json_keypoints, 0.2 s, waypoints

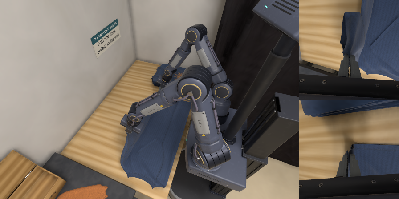R 480 -320 77, 32 0 -95, -95 1 -32, 4. L 484 180 206, 32 0 -95, -95 0 -32, 2. Base. Camera 166 555 980, 29 -61 -74, -92 -38 -5
{"right": {"points": [440.8, -319.8, 190.2, 491.2, -319.8, 80.6, 468.0, -319.7, 72.7]}, "left": {"points": [445.1, 180.5, 319.5, 473.2, 180.0, 202.3, 494.4, 180.0, 209.5]}, "base": [0.0, 0.0, 0.000]}

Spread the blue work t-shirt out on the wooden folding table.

{"right": {"points": [448.6, -320.3, 190.5, 496.8, -320.4, 80.0, 476.6, -320.3, 73.3]}, "left": {"points": [453.2, 179.8, 320.3, 481.6, 180.2, 203.3, 500.5, 180.2, 209.6]}, "base": [-5.5, 0.0, 0.000]}
